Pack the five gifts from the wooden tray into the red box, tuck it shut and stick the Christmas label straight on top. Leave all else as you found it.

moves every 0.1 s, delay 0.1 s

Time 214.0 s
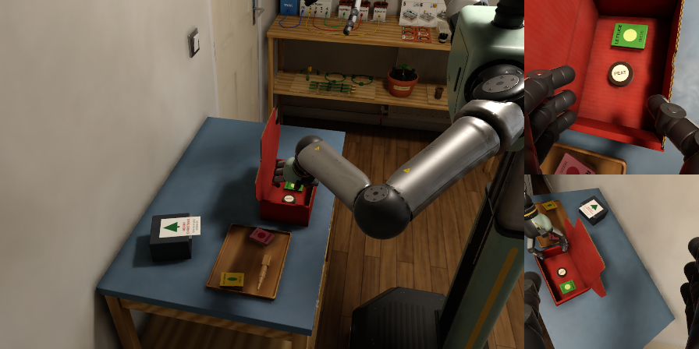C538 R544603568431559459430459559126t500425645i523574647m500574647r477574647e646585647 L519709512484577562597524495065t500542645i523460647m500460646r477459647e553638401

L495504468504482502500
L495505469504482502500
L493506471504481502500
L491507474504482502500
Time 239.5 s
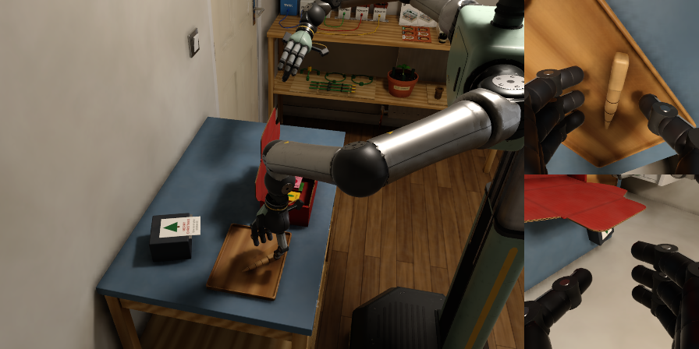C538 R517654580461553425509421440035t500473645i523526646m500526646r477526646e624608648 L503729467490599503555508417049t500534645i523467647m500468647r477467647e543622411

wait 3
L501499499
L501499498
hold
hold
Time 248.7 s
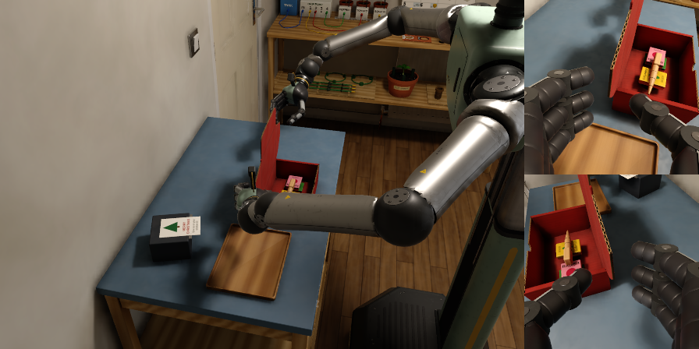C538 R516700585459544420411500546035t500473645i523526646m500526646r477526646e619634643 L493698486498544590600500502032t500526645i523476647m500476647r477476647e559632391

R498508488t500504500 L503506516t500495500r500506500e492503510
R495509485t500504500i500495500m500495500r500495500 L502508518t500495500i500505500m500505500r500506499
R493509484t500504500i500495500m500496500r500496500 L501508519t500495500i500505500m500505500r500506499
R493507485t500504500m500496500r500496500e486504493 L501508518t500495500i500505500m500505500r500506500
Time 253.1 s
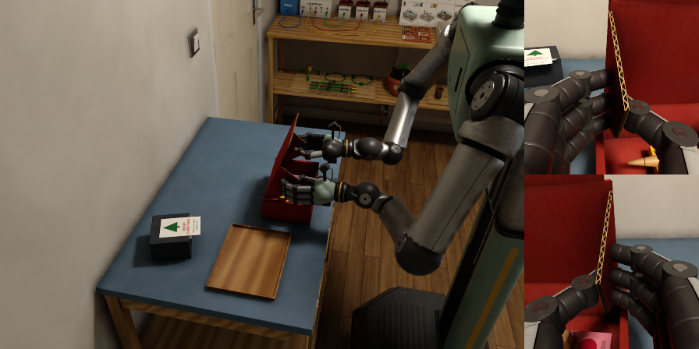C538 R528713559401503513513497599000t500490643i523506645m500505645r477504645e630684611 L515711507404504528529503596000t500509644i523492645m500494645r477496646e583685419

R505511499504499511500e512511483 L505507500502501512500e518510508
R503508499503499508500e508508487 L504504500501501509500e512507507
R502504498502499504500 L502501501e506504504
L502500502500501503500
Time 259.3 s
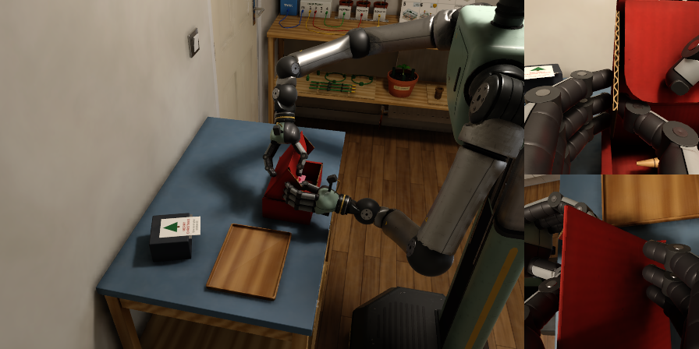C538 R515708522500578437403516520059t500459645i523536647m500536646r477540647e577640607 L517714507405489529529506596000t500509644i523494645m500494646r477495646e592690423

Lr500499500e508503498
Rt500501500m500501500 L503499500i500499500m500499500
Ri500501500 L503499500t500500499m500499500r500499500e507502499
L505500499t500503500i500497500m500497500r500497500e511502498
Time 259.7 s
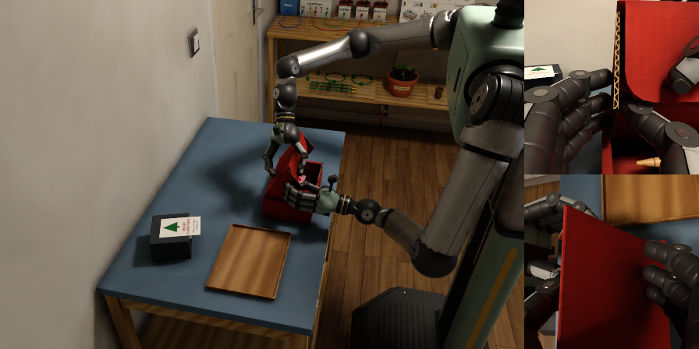C538 R515708522500578437403516520062t500457645i523537647m500536646r477540647e577640607 L518713507405488529529506596001t500511645i523492646m500492646r477493647e594691422

Rt500502500m500501500 L513501495t500508500i500493500m500492500r500490500e517503495
R501500500 L523502492t500511500i500489500m500489500r500487499e524504492
L535504488t500511500i500488501m500488501r500487500e537504489
R502500500 L538503485500498500500e545503489
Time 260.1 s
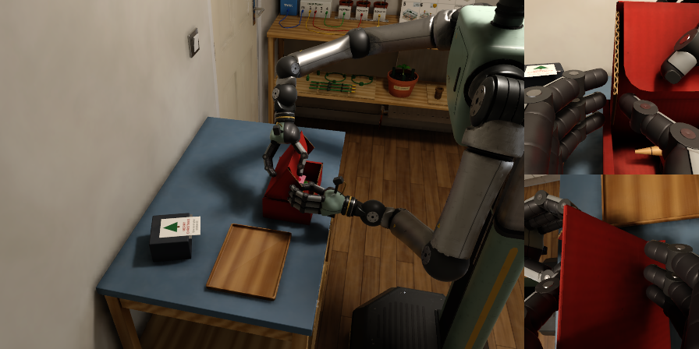C538 R515708522500578437403516520063t500456645i523537647m500537646r477540647e577640607 L523714505405488529529506596014t500517645i523485646m500486646r477485646e602692420

R505503500501502504500 L526499481496493498500e540502494
R508506501502503508500 L509495480492488497500m500498500e531503501
R512509502503503512500 L499493480490486496500e525504507
R514512501504504516500 L495493481490486496500e523504511
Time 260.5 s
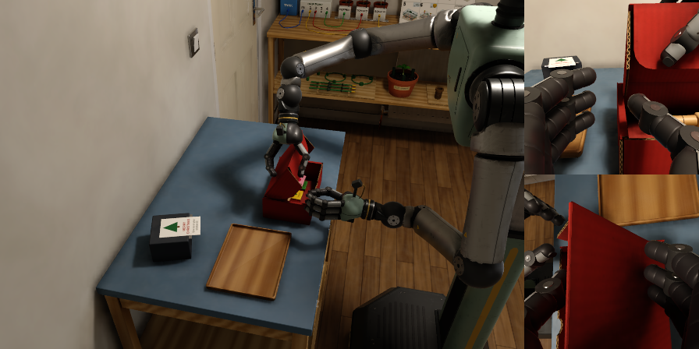C538 R516709522494578438403510522064t500456645i523537647m500537646r477542647e580642610 L533714497402493521520511597029t500524645i523477647m500478647r477477646e619693417

R514514500505503517500 L493492483490487496500e520505515
R514515499505501517500 L491492484489487495500e518505518
R512515498504500515500 L487492485487489495500e514505519
R511515498503500510500 L484493488486491495500e510504519
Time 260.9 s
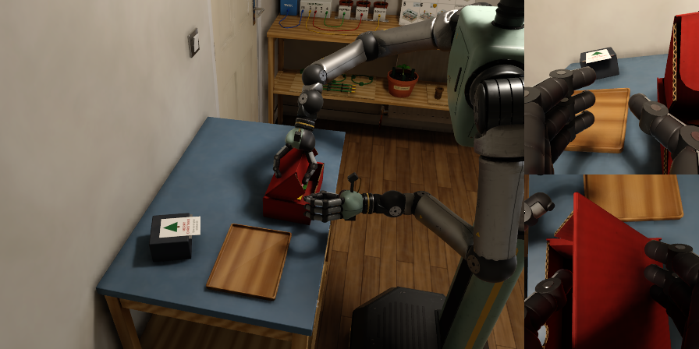C538 R521714521472578444404484525063t500456645i523537647m500537646r477543647e589648618 L530712489400502501501526597030t500525645i523477647m500477647r477477646e628695423

R509512499501501502500 L482495492485494494500e505504518
R508509499499501495500 L482495496486497494500
R505507500 L485496499489499496500
L489497500492500497500
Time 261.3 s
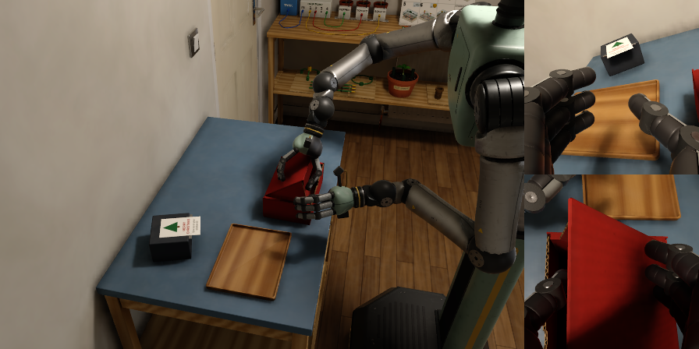C538 R524717521466577445406476524064t500456645i523537647m500538646r477547646e593650620 L523709485401510490495546588030t500525645i523477647m500477647r477477646e630697430

R503505501 L495498500
R503505501499500497500 L499499500
hold
hold
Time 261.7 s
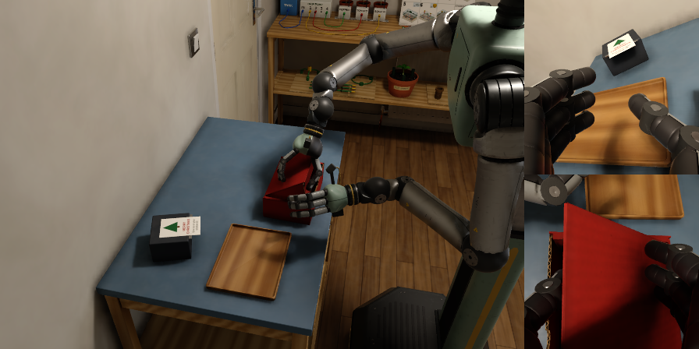C538 R524717521467577445406477524064t500456645i523537647m500538646r477547646e593650620 L520709484401512489497553585030t500525645i523477647m500477647r477477646e628697431

hold
hold
L500500500
hold
L500500500
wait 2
Rr500491500 L499499500499500499500m500499500
R505505500498501495500t500501500r500496500 L495499500496501498500t500504500i500496500m500496500r500496500
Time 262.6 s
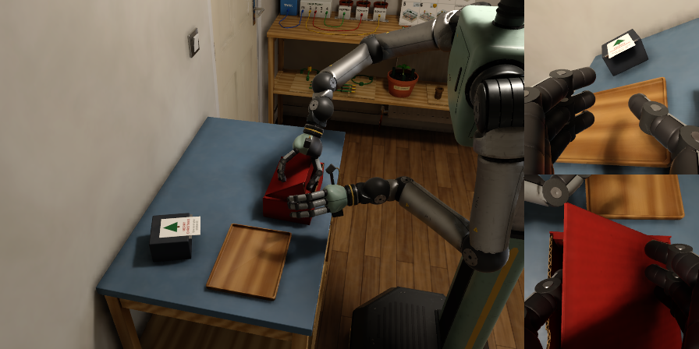C538 R524717521467577445406477524065t500456645i523537647m500538646r477547646e593650620 L520709485401512489497553585030t500525645i523477647m500477647r477477646e628697431

R506505500498501492500t500499500r500500501 L489498499493502497500t500506500i500494500m500494500r500494500
R506506500498500491500i500501500m500501500r500499500 L482497498490502495500
R505506500498500492500 L477496498487503493500
R506507500498500493500t500501500i500502500m500501500r500497501 L474497498484504492500
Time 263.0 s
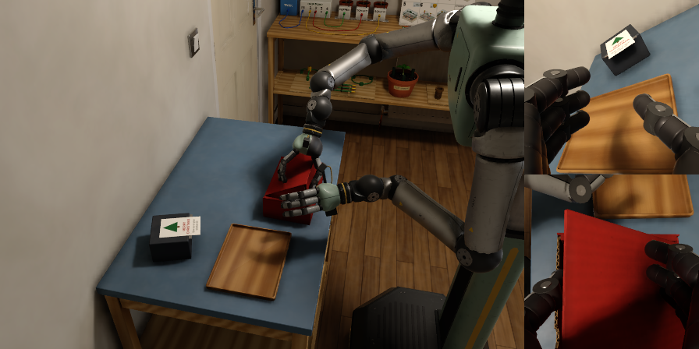C538 R525717520472578443404484525069t500453645i523537647m500540646r477554646e592650619 L514709484402517489503563578040t500530645i523472647m500472647r477472647e624698431

R506507500498501492500t500499500i500503500m500501500r500496501 L472497498484504492500
R506507500498501492500t500496500i500507500m500505500r500497502 L470497498484504492500
R505508501498500492500t500492500i500513500m500511500r500499502 L469498499485505491500
R505508501498500492500t500489499i500515500m500514500r500501502 L469500500486506490500e468496501
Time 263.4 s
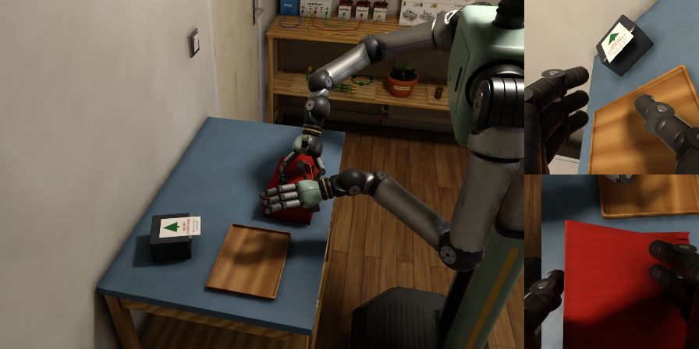C538 R527718520477578442404491525076t500450645i523542647m500543647r477559645e591650619 L501708483404527490516578560042t500530645i523471647m500471647r477471647e614698433

R504506500499501493500t500485499i500514500m500514500r500505502 L468500499486506489500
R504505500499501494500t500491500i500510500m500510500r500507502 L466501499487506489500
R504505500498500495500t500497500r500507501 L465502501488507488500
R503505500498500495500r500505500 L463503502488508487500
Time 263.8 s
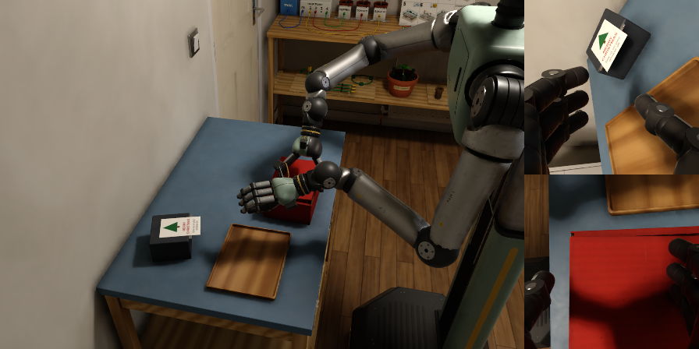C538 R528719520482579441403497525104t500437645i523558647m500558647r477565647e590650617 L486709483409541491534584542042t500531645i523471647m500471647r477471647e601696434

R501506500499500495500 L463504503489508487500
L463505502490508487500
R501504501499500496500 L463505502491508487500
L464505502491507487500
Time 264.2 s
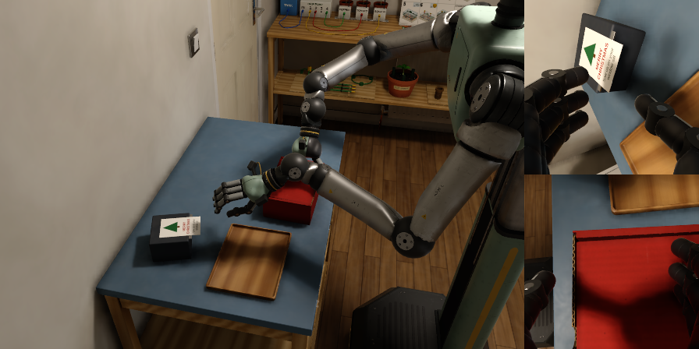C538 R528720520485579440403500525104t500438645i523559647m500559647r477567647e590650617 L469711484418557493554581523042t500531645i523471647m500471647r477471647e587692437

Rr500500499 L466504503491507488500
L474503503493506490500
Rr500499500 L483502503496505493500
Rr500499500 L491500501
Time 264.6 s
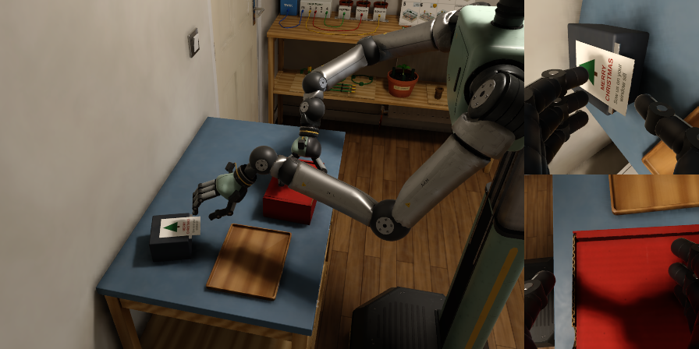C538 R528720520485579440403501525104t500438645i523559647m500559647r477567646e590650617 L455714484428569492569572509042t500531645i523471647m500471647r477471647e575686446

L498499500500501499500
hold
Rr500498501 L501499500
R502502501t500501501i500499500m500499500r500496501 L500501500t500499500i500502500m500502500r500502500
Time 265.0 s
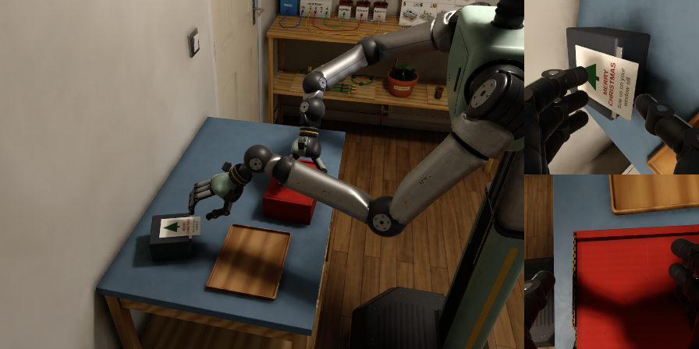C538 R528720520486579440403501525104t500438645i523559647m500560647r477567646e590650617 L454714485430571493570571507042t500531645i523471647m500471647r477471647e573685448

R502496501t500504501i500496500m500496500r500493501 L500506498500499500500t500495500i500505500m500505500r500505500
R502489502 L499512496500498500500i500505500m500505500
R502483506498500500500t500503500i500496500m500496500r500494500e501490508 L499517495500498500500t500495500i500505500m500505500r500505500
R504483514497498502500i500496500m500496500r500495500 L499518495500498500500t500495500i500505500m500505500r500505500
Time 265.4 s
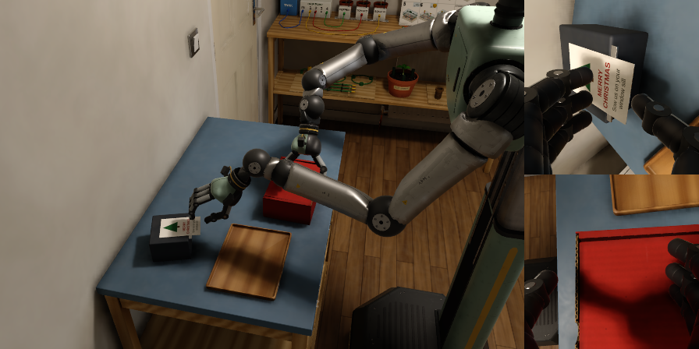C538 R528717520486579440403503525098t500441645i523556647m500556647r477561647e589650617 L453718484430571492570571509034t500527645i523476647m500476647r477475647e573685449

R505486526496497502500t500501500i500496500m500495500r500495500 L497513496t500496500i500505500m500505500r500505500
R503490537495496503500t500502500i500496500m500495500r500495500 L494507498t500496500i500505500m500505500r500505500
R501494545494496504500t500503500i500496500m500495500r500495500 L495503499t500496500i500505500m500505500r500505500
R500497548493496504500t500504500i500496500m500495500r500495500 Lt500496500i500505500m500505500r500505500
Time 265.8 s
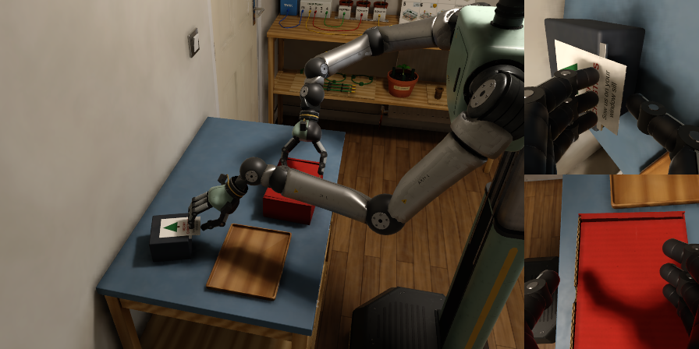C538 R529712533486574434402500520091t500442645i523552647m500551647r477555647e596646626 L451724482430571491570570510023t500522645i523481647m500481647r477481647e573685450

R500498547493495503500t500504500i500496500m500495500r500495500 Lt500496500i500505500m500506500r500505500
R500498547494495504500t500504500i500496500m500495500r500495500 Lt500496500i500505500m500506500r500505500
R500498544494496504500t500504500i500495500m500495500r500495500e512490511 Lt500496500i500505500m500506500r500505500
R500499540495497503500t500504500i500495500m500495500r500495500 Lt500496500i500505500m500506500r500505500
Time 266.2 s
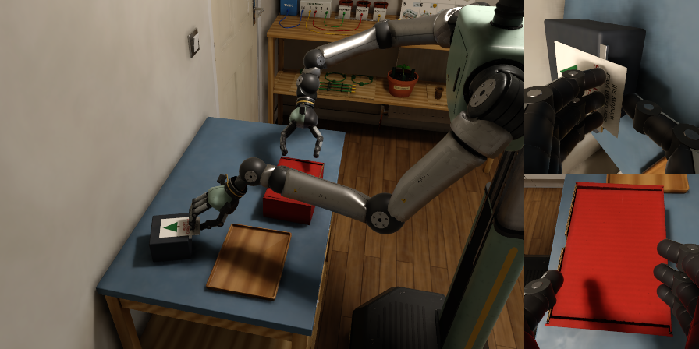C538 R528711555486566426401495514081t500446645i523547647m500545647r477550647e606643634 L451724482430571491570571510013t500518645i523487647m500488647r477487647e573685450

R500499531496497502500t500504500i500495500m500495500r500495500 L501499499t500496500i500505500m500506500r500505500
R500499521497498502500t500505500i500495500m500495500r500495500 Lt500496500i500506500m500506500r500505500
R500499510t500505500i500495500m500495500r500495500 Lt500495500i500506500m500501499r500505500
Rt500505500i500495500m500495500r500495500 L500499499t500498499i500501499m500503498r500501499
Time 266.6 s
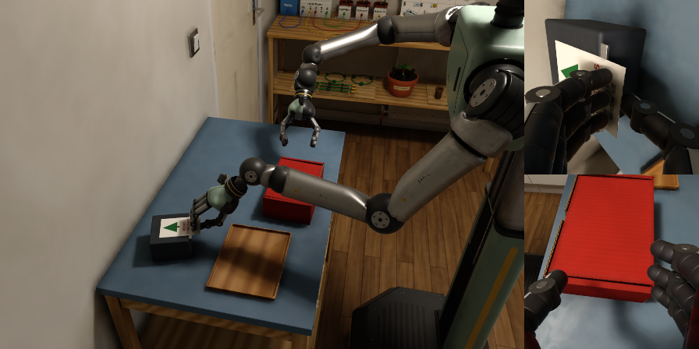C538 R528710567487561422401493511071t500451645i523541647m500540647r477544646e609640637 L451723482430571491570571510007t500516645i523492647m500491648r477492647e573685450

Rt500504500i500495500m500495500r500495500 L499493498500499502500t500495498i500502498m500504498r500501499
Rt500504500i500495500m500495500r500495500 L498486498499499503500t500494497i500503498m500504499r500502499e495497494
Rt500504500i500495500m500495500r500495500 L497480498499500505500t500494498i500503499m500505499r500503499
Rt500504500i500495500m500495500r500495500 L499476498499500506500
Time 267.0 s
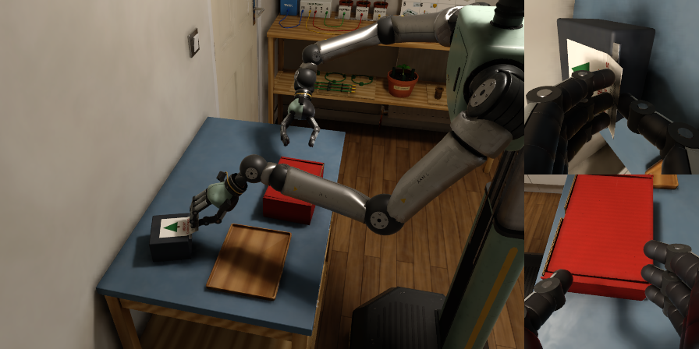C538 R528711567487561422401493511061t500455645i523536647m500534647r477538647e609640637 L450719482428568489568573509000t500512644i523494646m500495646r477494646e572684449

Rt500505500i500495500m500495500r500495500 L502470498499500510500i500502499
Rt500505500i500495500m500495500r500495500 L505465500499501514500t500497499m500504499r500502500
Rt500505500i500495500m500495500r500495500 L515467507499502516500t500497499i500502500
Rt500505500i500494500m500495500r500495500 L526472516499503514500
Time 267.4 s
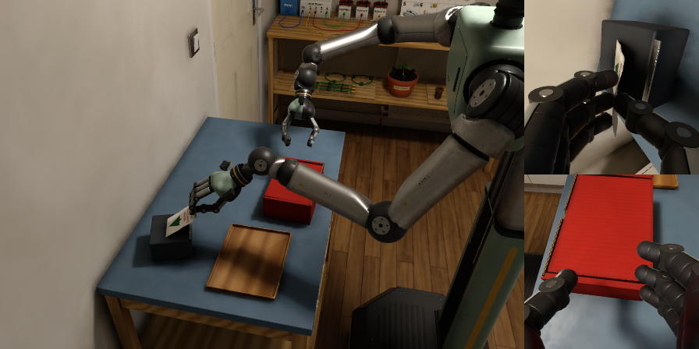C538 R528711567487561422401493511052t500460645i523531647m500529647r477533647e609640637 L450708482419558489557582508000t500510644i523496645m500496646r477496646e572684443

Rt500505500i500494500m500495500r500495500 L537484523499505509500m500504498
Rt500505500i500494500m500495500r500495500 L543494527500506506500t500497499
Rt500505500i500494500m500495500r500495500 L545498528500507504500
Rt500506500i500494500m500495500r500495500 L546499530500507503500
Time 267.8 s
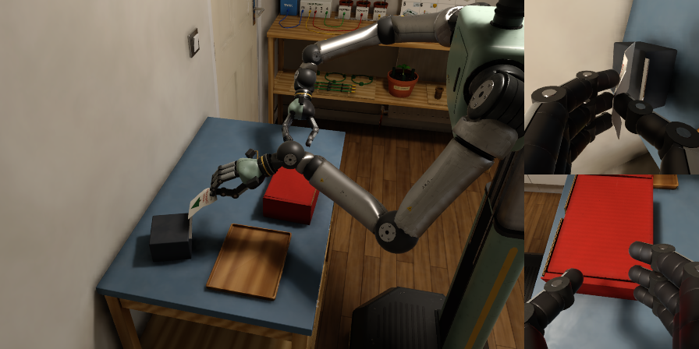C538 R528711567487561422401493511040t500465645i523523647m500522647r477527647e609640637 L467700494410544496544590503000t500510644i523497646m500496647r477497646e577686436

Rt500506500i500494500m500495500r500495500 L545499529500507502500
Rt500506500i500494500m500495500r500495500 L544500529500507502500m500505498
Rt500506500i500494500m500495500r500495500 L545500529501507503500
Rt500506500i500494500m500495500r500495500 L546500529501507503500
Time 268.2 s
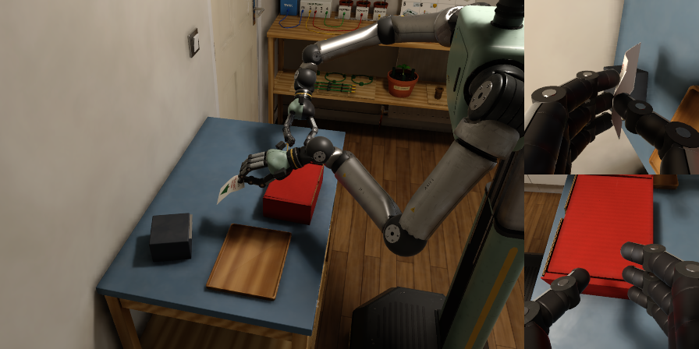C538 R528711567487561422401493511028t500472645i523516647m500517647r477521647e609640637 L486700507409541506541591498000t500510644i523497646m500496647r477497646e582689436

Rt500506500i500495500m500495500r500495500 L545498529500506503500
Rt500506500m500495500r500495500 L546499530500507503500e523510518
Rt500506500m500497500r500495500 L545499529501507503500e532512518
Rt500506500r500495500 L545499529501507502500e540514520
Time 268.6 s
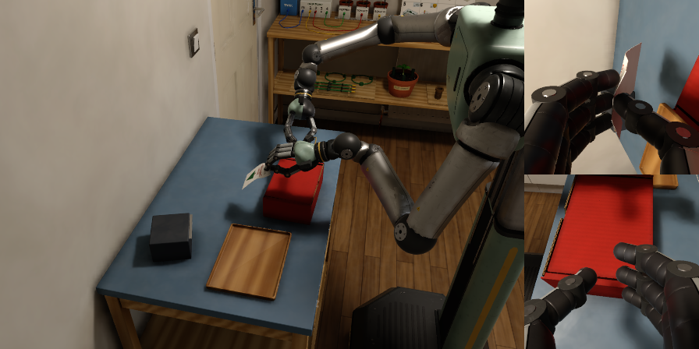C538 R528711567487561422401493511015t500478645i523511647m500511647r477515647e609640637 L506700521409537516537593494000t500510644i523497646m500496647r477497646e590694442

R499500495t500506500r500495500 L541498527501506502500e536510518
R497501491t500506500 L537500524500506503500e536507514
R495502487t500506500 L527508515500504502500e528505506
R494503485t500504498i500498499m500498499r500498499 L516517505
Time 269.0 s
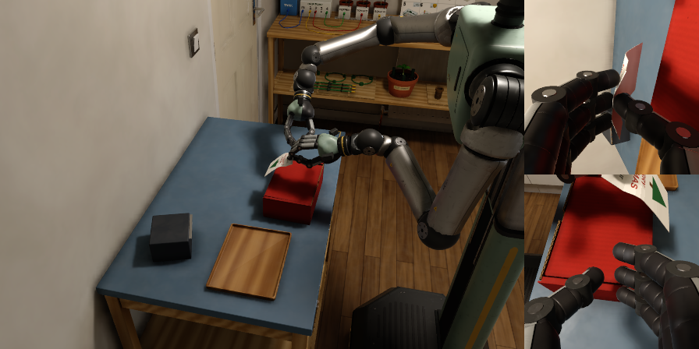C538 R527711565487561422401493511008t500485645i523510647m500510647r477510647e608640636 L523701533409535524533594491000t500510644i523497646m500496647r477497646e607698449

R492504483t500502500i500499500m500499500r500499500 L512519499500501498500
R492504481t500502500m500500499r500501500 L513517496499501496500
R493503482m500501500r500501500 L514515495499500494500
R495502485t500501500 L513514495498500494500
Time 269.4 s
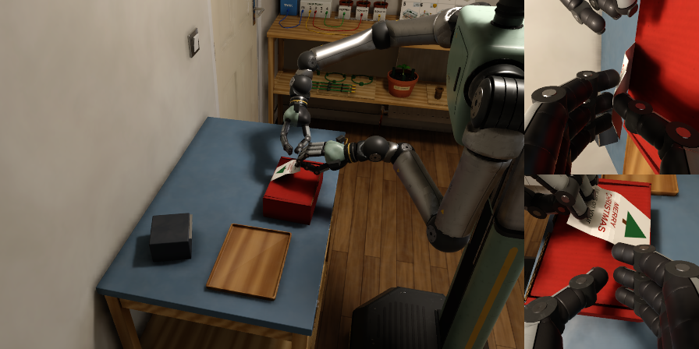C538 R523713558487561422401493511004t500488645i523510647m500509646r477510646e604643633 L528709533411538525537592489000t500510644i523497646m500496647r477497646e613699448

R496502489500500500500 L511513496498500494500
R497501491 L509511497499500494500
R498500495 L505506498
L502502498
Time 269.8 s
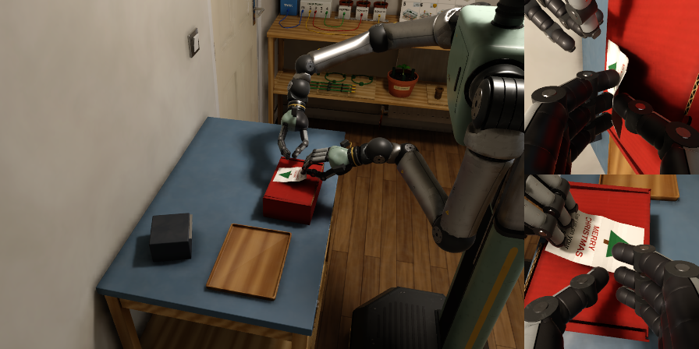C538 R521714554487561422401493511004t500488645i523510647m500510646r477510646e601644630 L533715532415546524545589488000t500510644i523497646m500496647r477497646e616699448

R501499498
hold
hold
L501499499
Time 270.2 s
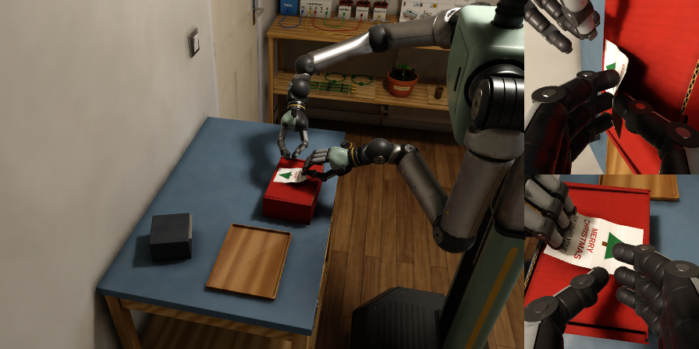C538 R521714553487561422401493511004t500488645i523510647m500510646r477510646e601644630 L533715532415547524545589488000t500510644i523497646m500496647r477497646e616699448

hold
R500500499 L501499498
hold
Lm500506498
hold
L501499499i500501500
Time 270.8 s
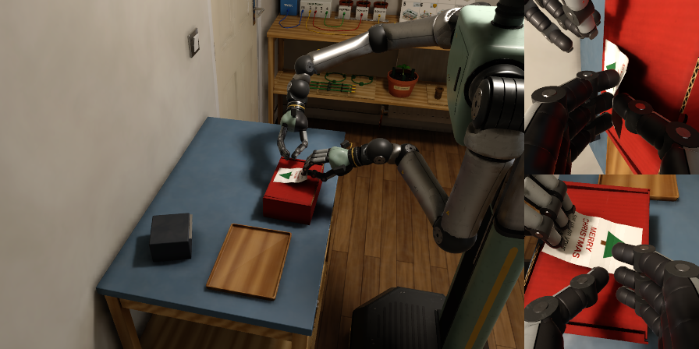C538 R521715554487561422401493511004t500488645i523510647m500510646r477510646e600645630 L533715532415547524545588488000t500510644i523497646m500496647r477497646e617699448

R498499493 Lr500501499
R494499484
R490501475
R487503469
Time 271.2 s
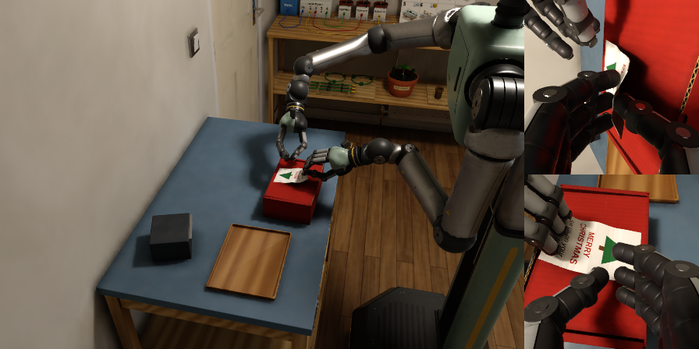C538 R520715551487561422401493511004t500488645i523510647m500510646r477510646e599645628 L533715532415547524545589488000t500510644i523498646m500496647r477497645e617699448

R488507472e482504483
R493512483 Lm500506497
R498511493
L502499500499500500500
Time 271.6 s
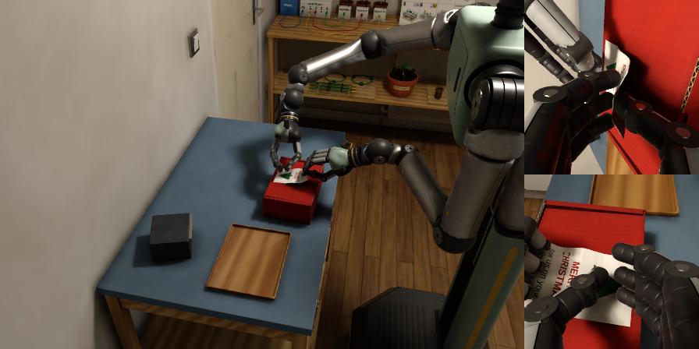C538 R515718540487562422401493511004t500488645i523510647m500510646r477510646e592647621 L533715531415547524545588488000t500510644i523498646m500496647r477498645e617700448

R502501499
R502501499r500501501 L501499499
hold
R501502499
